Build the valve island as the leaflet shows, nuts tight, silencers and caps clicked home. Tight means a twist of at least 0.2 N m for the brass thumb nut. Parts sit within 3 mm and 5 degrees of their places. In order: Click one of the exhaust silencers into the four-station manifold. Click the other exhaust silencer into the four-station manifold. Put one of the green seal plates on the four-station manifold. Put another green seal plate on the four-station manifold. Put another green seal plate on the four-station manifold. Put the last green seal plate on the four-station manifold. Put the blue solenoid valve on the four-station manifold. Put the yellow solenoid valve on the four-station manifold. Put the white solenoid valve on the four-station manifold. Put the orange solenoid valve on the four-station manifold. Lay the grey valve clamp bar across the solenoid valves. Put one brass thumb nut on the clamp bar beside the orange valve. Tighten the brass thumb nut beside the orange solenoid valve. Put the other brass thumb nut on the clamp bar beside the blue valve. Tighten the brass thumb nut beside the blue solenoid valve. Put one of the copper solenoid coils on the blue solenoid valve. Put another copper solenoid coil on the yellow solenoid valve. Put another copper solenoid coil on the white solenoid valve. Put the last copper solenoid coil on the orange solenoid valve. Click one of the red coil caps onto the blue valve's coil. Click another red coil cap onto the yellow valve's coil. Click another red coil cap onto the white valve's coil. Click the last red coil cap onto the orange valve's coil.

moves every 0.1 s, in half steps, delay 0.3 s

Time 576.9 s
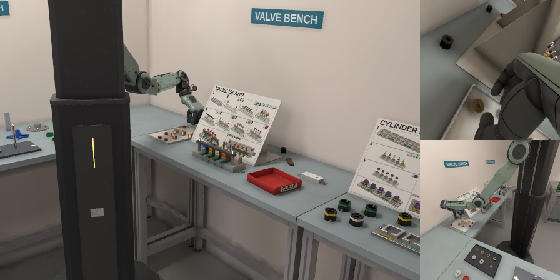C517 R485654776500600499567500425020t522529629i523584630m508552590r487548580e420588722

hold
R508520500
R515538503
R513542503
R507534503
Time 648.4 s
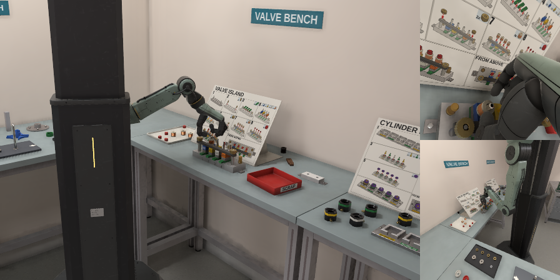C517 R502640696497600499598503519019t523529629i523584631m508552589r487548579e397613665

R438516583500508500500
R440520583502508500500
R442520582502510500500
R443520584502510500500
R443518584502508500500
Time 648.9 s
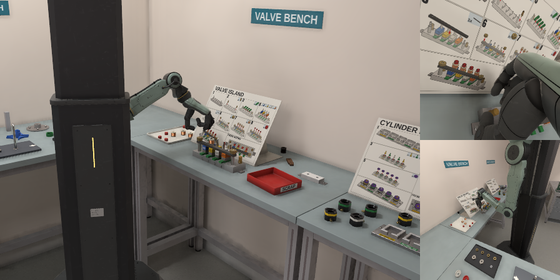C517 R486641718499600499600501510020t523529629i523584631m508552589r487548579e391614665

R440520583500508502500
R441520585500510502500
R442520582502510500500
R444518580502508500500
R447516575500508502500
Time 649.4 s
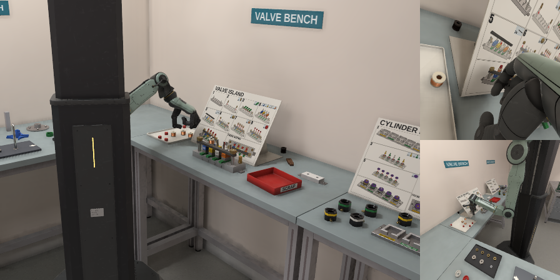C517 R470647742500600499600500500020t523529629i523584631m508552589r487548579e392613670

R456512563500506502500
R469510546500504500500
R483506524
hold
hold
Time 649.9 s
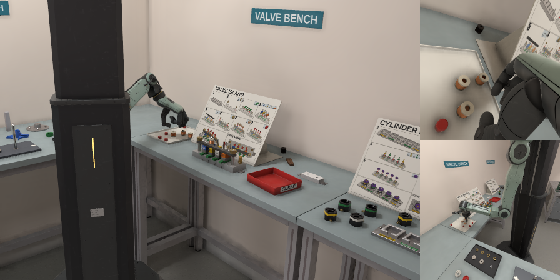C517 R457651760501600499600499492020t523529629i523584631m508552589r487548579e394612680

hold
R502518510502500502500
R504536518
R503542514500500502500
R502536508
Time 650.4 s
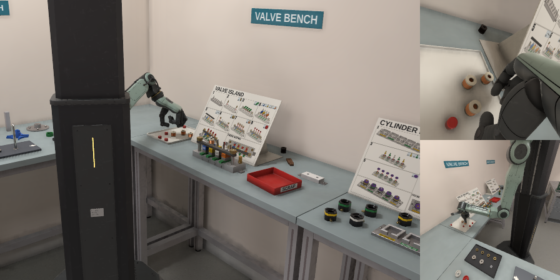C517 R457653762500600500600500492020t523529629i523584631m508552589r487548579e394612681

R500520502
R500506500
hold
hold
Rt500504500i500496500
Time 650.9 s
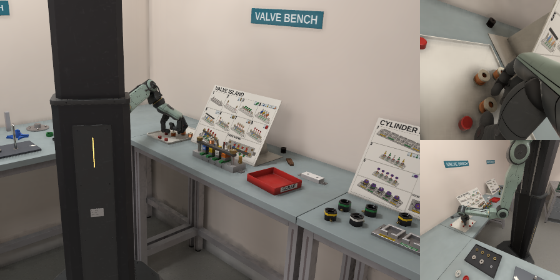C517 R457660764499600500600501492020t523529629i523584631m508552589r487548579e395611682

Rt500505500i501495500
Ri501495500
Ri501495500
Ri500495500
Rt499502500i500495500
Rt500499500i500499500
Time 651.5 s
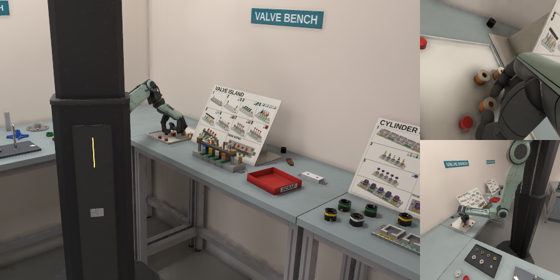C517 R457660764500600500600501492012t523534629i524578631m508552589r487548579e395611682

Rt500501499i500498499m500500499r500500499
Rt501504498i501496498m500500496r500500497
Rt501505498i501495498r500500496
Ri501496498m500500496r500500496
Rt500506498i501494498m500500496r500500497
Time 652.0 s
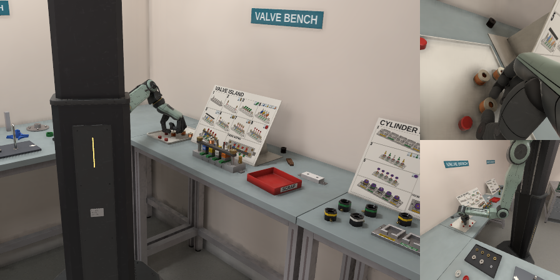C517 R457660764499600500600501492010t522534629i524575631m508552589r487548579e395611682

Rm500500496r500500497
Rm500500496r500501497
Rm500500496r500501497
R500490500m500500496r500501497
R502470498
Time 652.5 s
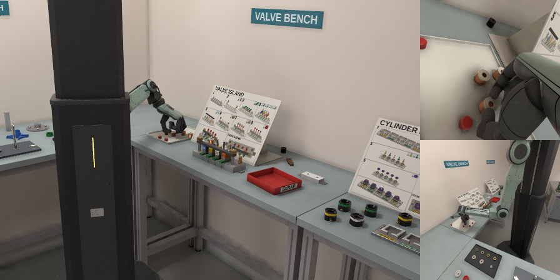C517 R457660764500600500600501492008t522536628i524574631m508553582r487548573e395611682

R508450488m500501498r500501498
R520436471
R533436452m500501499r500501498
R545448435
R553460423
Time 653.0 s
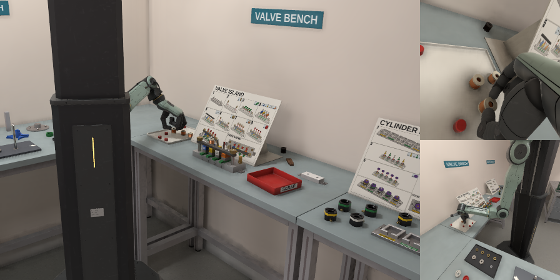C517 R458652762500600501600500493009t522536628i524574631m508553577r487550569e395612681

R556470418
R558476418
R557478416
R556478416500498498500
R556478416
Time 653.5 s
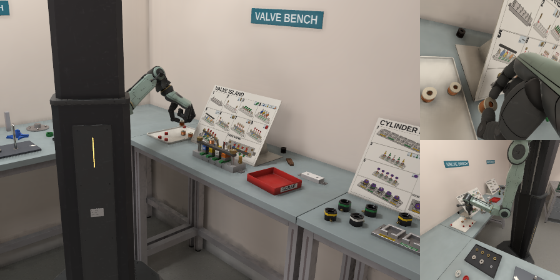C517 R472640742499600501600501493009t522536628i524574631m508554576r487551567e395613673

R558478418
R558478418
R557478416
R557478416
R558478418
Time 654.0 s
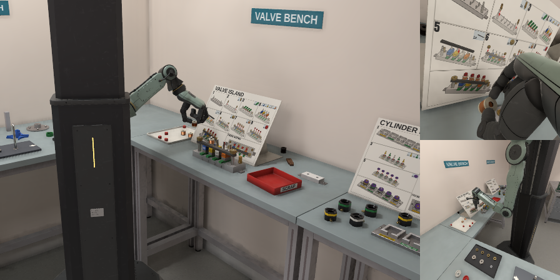C517 R487634719499600501600501494009t522536628i524574631m508554576r487551567e396613669

R558480418
R554492419
R551506423
R539520442
R520534471
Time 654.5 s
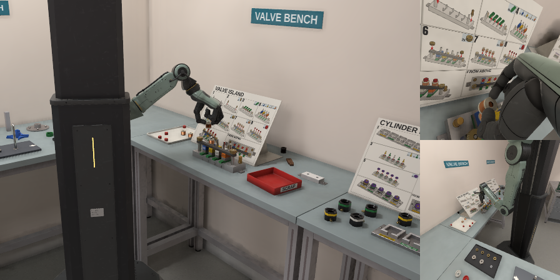C517 R504629696499600501600501494009t522536628i524574631m508554576r487551567e403612668

R506532490
R500516498
hold
hold
R500504502498498500500
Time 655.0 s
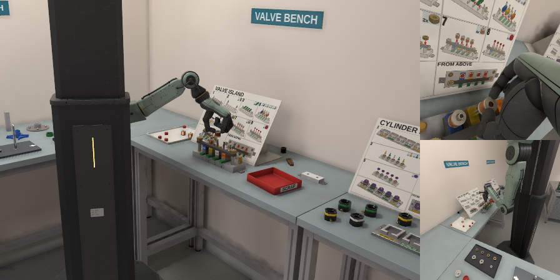C517 R511635685499600501600501494009t522536628i524574631m508554576r487551567e403612666

R501508504
R500508502
R500508500
R500508500
R500510500
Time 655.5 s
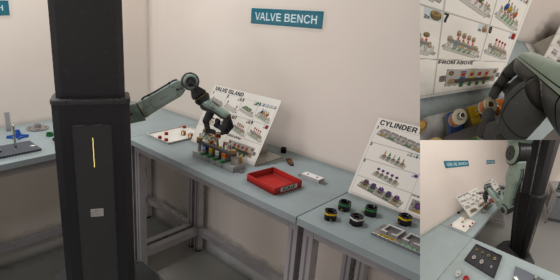C517 R511636686499600500600501494009t522536628i524574631m508554576r487551567e403612666

R498514500
R498518500
R500520500
R500518500t501505499i501493497r500501500
R500518500
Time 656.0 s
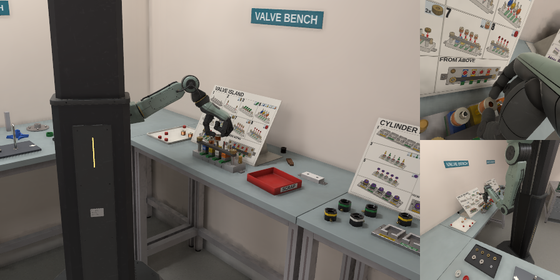C517 R511639686499600500600501494009t522536628i524574631m508554576r487551567e402613666

R500518500
R500514500
hold
hold
R500500500
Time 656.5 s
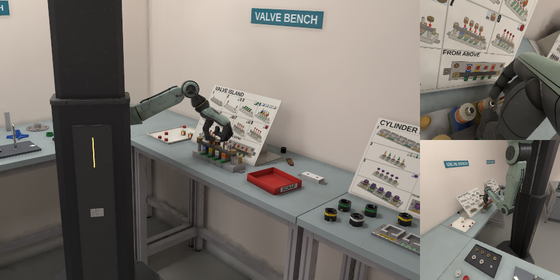C517 R511645686499600500600501494009t523535629i524574631m508554576r487552567e400613665

hold
hold
R500502500t501504498i501495498
Rt500501499i500498499
R498502500t500499500i500501500
